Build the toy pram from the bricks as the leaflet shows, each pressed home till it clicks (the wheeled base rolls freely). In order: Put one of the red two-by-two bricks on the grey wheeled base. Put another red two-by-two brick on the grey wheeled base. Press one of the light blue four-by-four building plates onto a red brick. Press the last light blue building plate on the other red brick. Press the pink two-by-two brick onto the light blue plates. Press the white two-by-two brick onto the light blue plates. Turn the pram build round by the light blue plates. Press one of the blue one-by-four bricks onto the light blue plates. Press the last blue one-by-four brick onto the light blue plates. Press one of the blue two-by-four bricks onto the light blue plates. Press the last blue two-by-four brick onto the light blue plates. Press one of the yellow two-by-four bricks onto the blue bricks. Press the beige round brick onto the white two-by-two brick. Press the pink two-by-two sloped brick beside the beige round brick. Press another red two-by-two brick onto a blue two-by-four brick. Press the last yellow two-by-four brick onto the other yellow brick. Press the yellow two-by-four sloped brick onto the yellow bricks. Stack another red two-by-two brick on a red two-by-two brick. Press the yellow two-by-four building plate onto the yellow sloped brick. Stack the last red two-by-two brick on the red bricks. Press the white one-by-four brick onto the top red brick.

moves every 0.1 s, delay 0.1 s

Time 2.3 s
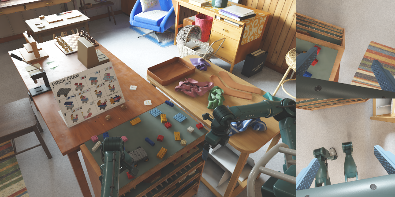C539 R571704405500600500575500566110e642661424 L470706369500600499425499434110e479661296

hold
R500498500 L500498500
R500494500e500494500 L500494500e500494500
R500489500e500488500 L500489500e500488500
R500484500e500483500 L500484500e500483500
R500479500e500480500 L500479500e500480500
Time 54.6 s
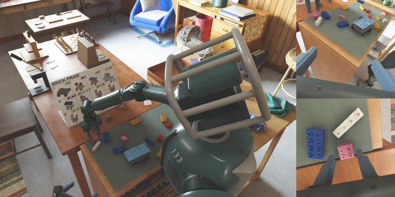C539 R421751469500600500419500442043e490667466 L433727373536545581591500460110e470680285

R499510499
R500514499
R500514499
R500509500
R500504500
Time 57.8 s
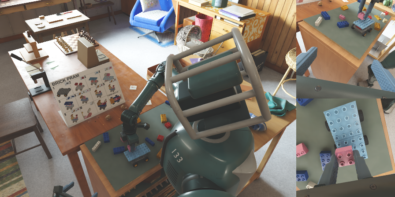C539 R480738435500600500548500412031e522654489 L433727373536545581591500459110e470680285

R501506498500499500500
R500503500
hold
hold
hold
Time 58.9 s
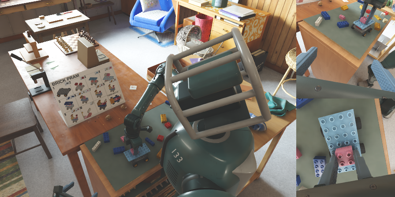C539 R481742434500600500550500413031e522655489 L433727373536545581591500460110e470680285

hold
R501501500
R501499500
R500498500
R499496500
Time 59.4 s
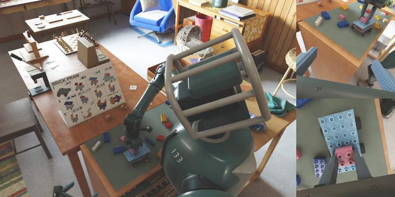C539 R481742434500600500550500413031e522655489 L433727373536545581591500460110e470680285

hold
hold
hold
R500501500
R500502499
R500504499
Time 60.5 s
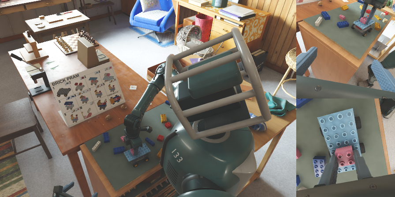C539 R481742434500600500550500413031e522656489 L433727373536545581591500460110e470680285

hold
R500504500
R501508500
R502509500
R502509500
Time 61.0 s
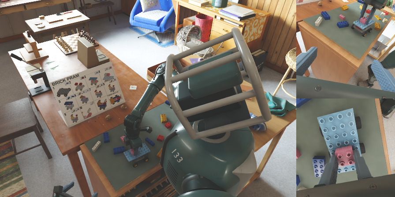C539 R481743434500600500550500413031e521656488 L433727373536545581591500460110e470680285

hold
hold
R502505501
R502501501
hold
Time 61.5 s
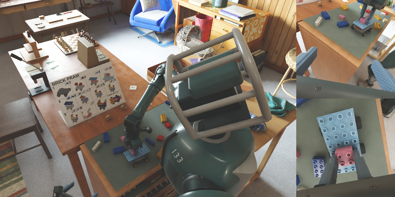C539 R481743434499600500550500413031e522656489 L433727373536545581591500459110e470681285

R500500500
hold
hold
hold
R500501500500500500512
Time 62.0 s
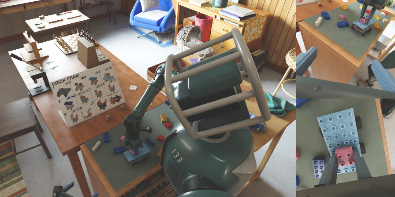C539 R481743434500600500550500413031e522656489 L433727373536545581591500459110e470680285

hold
hold
hold
R501497500
R502485501
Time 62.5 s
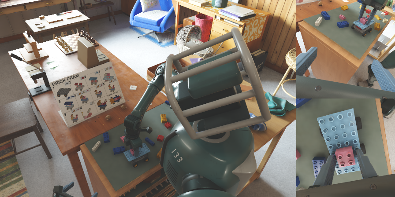C539 R481743434500600500550500413043e522656489 L433727373536546581591500460110e470680285

R505474504
R518474514500498500500
R531482526500497500500
R535494537500496500500
R535504543500495500500
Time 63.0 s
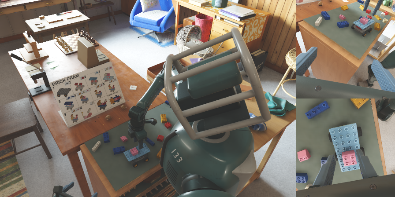C539 R491732442500600500552500415043e540646493 L433727373536545581591500459110e470680285

R538509543500495500500
R542509539500495500500
R546508533500495500500e544474490
R549507527500495500500e541475487
R553507521500495500500e535474485
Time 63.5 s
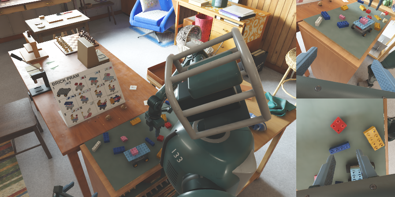C539 R513736463499600500560500420043e566631489 L433727373536545581591500460110e470680285

R556508517500495499500e528474485
R555509516500494499500e522476486
R554509518501494500500
R552509523501495500500
R549509526500496500500
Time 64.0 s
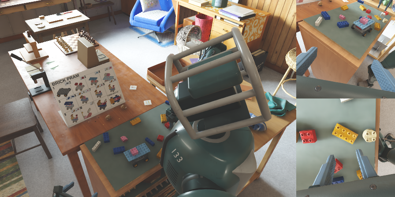C539 R543741473500600500568500427043e577619482 L433727373536545581591500460110e470680285

R546510527500496500500
R540512525500497499500
R528517518500498499500
R517520511
R507516505500499500500
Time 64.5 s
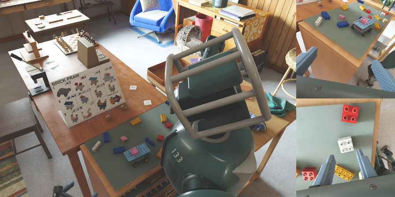C539 R564749486500600500573500431043e573620484 L433727373536546581591500460110e470680285

R502509501
hold
hold
R500501500
R500506501
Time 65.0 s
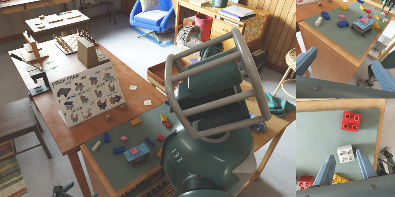C539 R564752486500600500573500432043e573622485 L433727373536545581591500460110e470680285

R499511501
R499512500
R499510499
R500506500
hold
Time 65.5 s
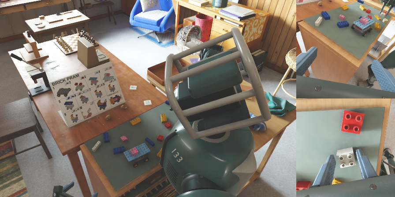C539 R564757486500600500573500432043e574628485 L433727373536546581591500460110e470680285

R500500500
hold
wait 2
R500500500500500500479
hold
hold
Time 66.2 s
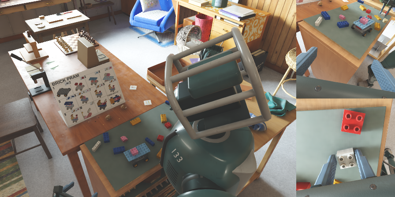C539 R564757486500600500573500432031e574628485 L433727373536545581591500460110e470680285

hold
hold
hold
R499492499
R496478497500501500500
R485471490500502500500
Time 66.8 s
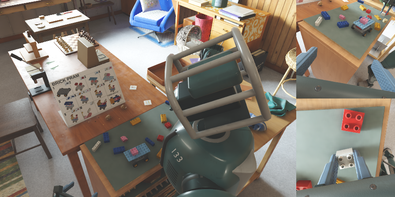C539 R563752486500600500573500431031e574623485 L433727373536546581591500459110e470680285

R468473480500503500500
R454480472500505500500
R448488467500506500500
R446492468500506501500
R443493471500506501500
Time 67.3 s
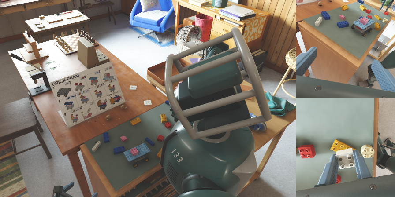C539 R537742469500600500565500424031e577624483 L433727373536546581591500459110e470680285

R442493474499507500500
R441493477499507500500
R442493475500506500500
R446493469500506500500
R451494464500506501500
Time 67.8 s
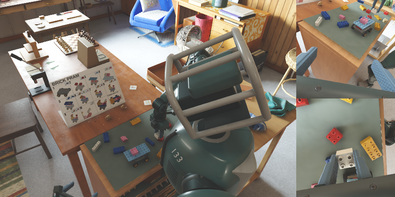C539 R506739454500600500555500417031e556639492 L433727373536546581591500460110e470680285

R457494460500505501500
R465497463500504500500
R471502473500503500500
R480507484
R491508493
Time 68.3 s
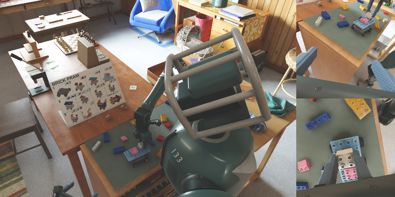C539 R491739440500600500551500414031e532649492 L433727373536546581591500460110e470680285

R499506499
hold
R501501500500501500500
hold
R500500500
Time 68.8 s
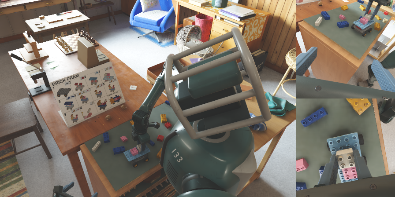C539 R491741439500600500550500413031e531650492 L433727373536545581591500460110e470680285

R499501500
R497503498
R497503497
R497502498
R498502499
R499502500
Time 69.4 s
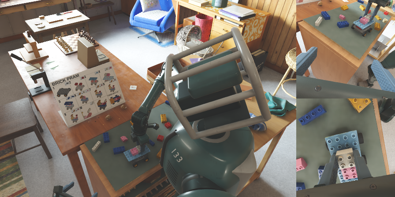C539 R489742439500600500550500413031e529651491 L433727373536545581591500460110e470680285

R500502500
hold
hold
R501505500e496498500
R501508500
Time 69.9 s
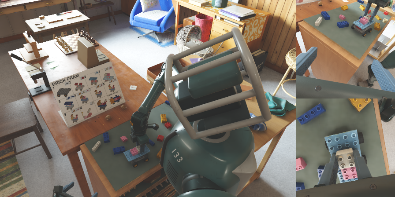C539 R489742438499600500550501413031e528651491 L433727373536545581591500460110e470680285

R502509500
R503510500
hold
R503509500
R502505501
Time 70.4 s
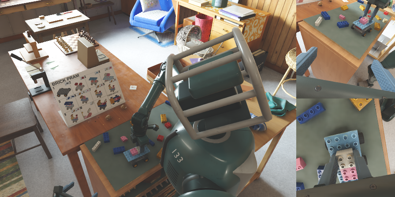C539 R489743438499600501550501413031e527651491 L433727372536545581591500460110e470680285

R502502501
R501501500
R501501500
hold
hold
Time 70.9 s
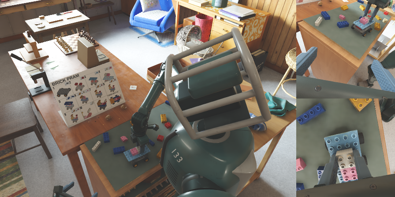C539 R489743438499600500550501413031e528651491 L433727373536545581591500459110e470680285

hold
hold
hold
R501501500499500499540
R501501500499500499540
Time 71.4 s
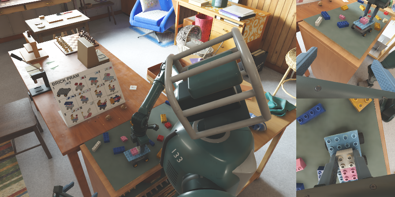C539 R489743438500600500550500413034e528651491 L433727373536546581591500460110e470680285

R500501500500500500540
R500500500500500500533
hold
hold
hold
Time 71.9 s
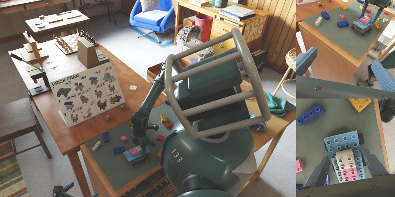C539 R489743438500600500550500413076e528651491 L433727373536545581591500460110e470680285

hold
R497501498
R491503495
R489506494
R491510496
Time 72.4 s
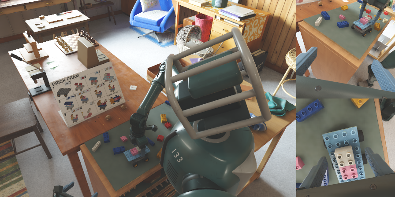C539 R486745437500600500550500413076e524652490 L433727373536546581591500460110e470680285

R495510497
hold
hold
hold
R500500500500500500480
hold
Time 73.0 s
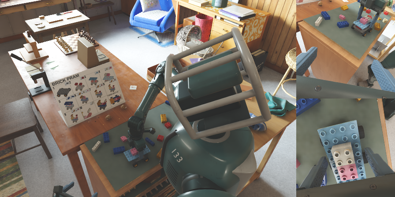C539 R485747436500600500550500413076e522654489 L433727373536546581591500460110e470680285

hold
hold
hold
hold
R498496498500503500500
R493488494500508500490
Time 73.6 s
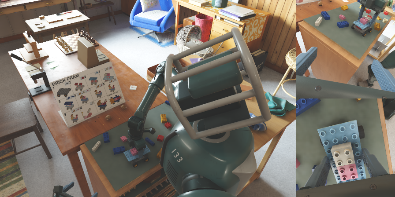C539 R485747436500600500548500412063e522654489 L433727373536546581591500460110e470680285

R488484489500515500500
R483488484500523500500
R481494482500528500500
R482498482500530500500
R482500482500530500500e478508489
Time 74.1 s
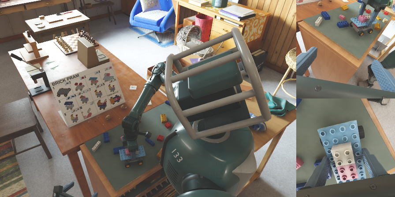C539 R477742429500600500513500401063e513656485 L433727373536546581591500460110e470680285

R482501482500530500500e477506488
R482504483500528500500
R483508484500524501500
R488511488500516501500
R494510494500507500500
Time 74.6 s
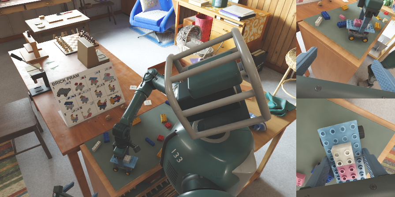C539 R468744420500600500464500407063e503661479 L433727373536546581591500460110e470680285

R498507498500502500500
R500505500
R501503500
hold
hold
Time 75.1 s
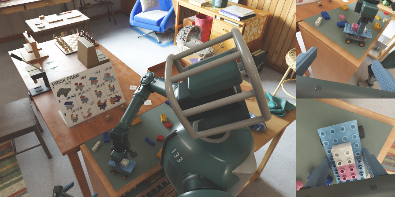C539 R467747419500600500460500408063e502663478 L433727373536546581591500460110e470680285

hold
R500500500
hold
hold
hold
R500500500500500500512
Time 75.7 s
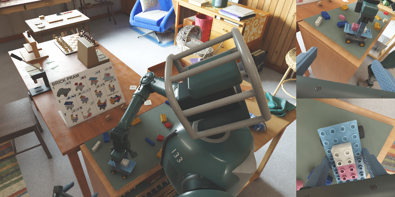C539 R467747419500600500460500408063e502663478 L433727373536545581591500460110e470680285

hold
hold
hold
R500496500
R501484500
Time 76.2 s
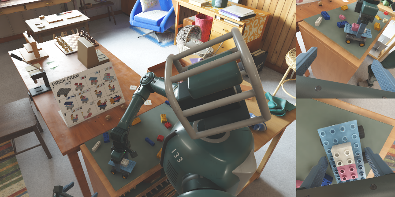C539 R467747419500600500460500408075e502662478 L433727373536545581591500459110e470680285

R502469502500499500500
R505456506500493500500
R512457515500486500500
R523479529500477500500
R533503541500470499500
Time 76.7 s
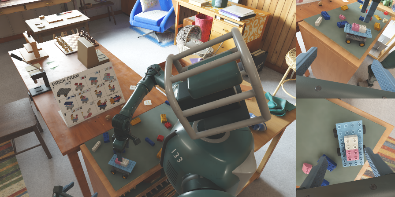C539 R473729425499600500480500402075e513653486 L433727373536545581591500460110e470680285

R537517545500466499500
R536522545500464500500
R536524544501464500500
R536524544501465500500
R533523542500468500500
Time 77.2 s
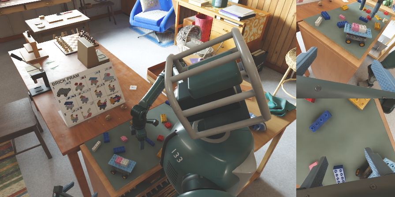C539 R494742452500600500549500413075e540646493 L433727373536545581591500460110e470680285

R530522538500473500500
R523521529501480500500
R516518519501487500500
R507513509500494500500
R502508503
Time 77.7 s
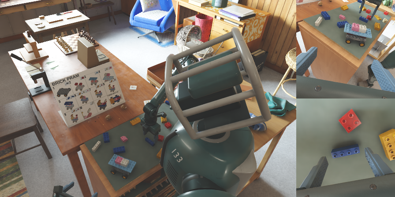C539 R503751463500600500570500429075e548643493 L433727373536545581591500460110e470680285

hold
hold
hold
hold
R499500499
hold
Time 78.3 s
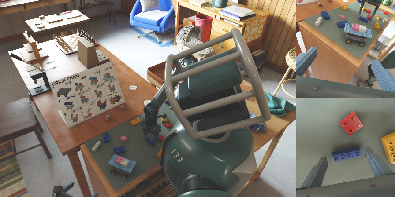C539 R503751463500600500570500429075e547643493 L433727373536545581591500460110e470680285

R499500500
hold
hold
R500506500
R500513500
R500514500
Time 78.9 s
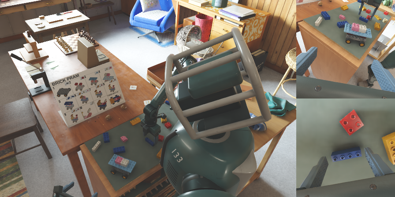C539 R503754463500600500570500429075e545645493 L433727373536546581591500460110e470680285

R500511500
R501506500
hold
hold
R499500500500500500479
hold
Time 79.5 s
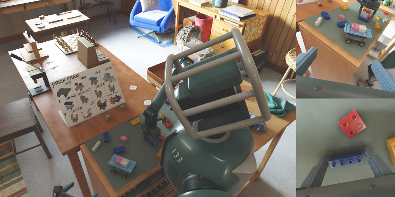C539 R503757463500600500570500429073e543646493 L433727373536545581591500460110e470680285

R500500500
hold
R500498500
R499488499
R496476496500499500500
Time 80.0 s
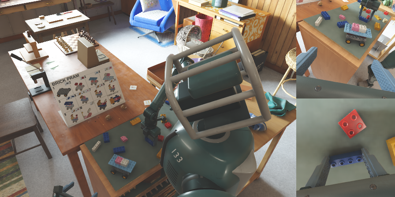C539 R503756463500600500570500429063e544645493 L433727373536546581591500460110e470680285

R487471485500496500500
R477472474500492500500
R470478465500489499500
R466485461500487499500e460514498
R464489460500487500500e453514494
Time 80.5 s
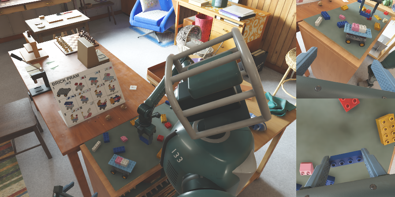C539 R492743451500600500579500439063e536648492 L433727373536546581591500460110e470680285

R464489460500487501500e451512490
R466490461500488500500
R469492465500490500500
R476498472500493501500
R482503479500496501500
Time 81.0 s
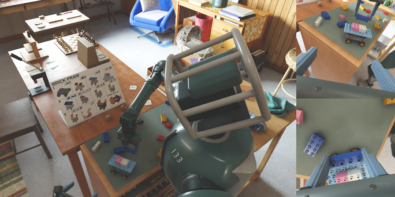C539 R474738430500600500590500457063e512654486 L433727373536545581591500459110e470680285

R490506489500498500500
R497507496
R500505500
hold
hold
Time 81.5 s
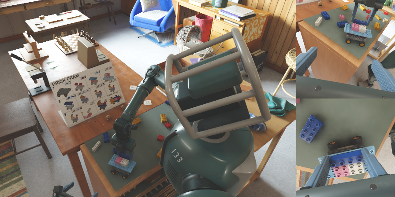C539 R470741426500600500592500460063e508656483 L433727373536545581591500460110e470680285

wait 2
R499501499
R498503498
R498503497
R499502498
R500502499
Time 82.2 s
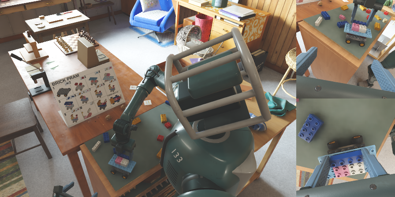C539 R470742425500600500592500460063e507656483 L433727373536545581591500460110e470680285

R500503500
hold
hold
R501504500
R501507499
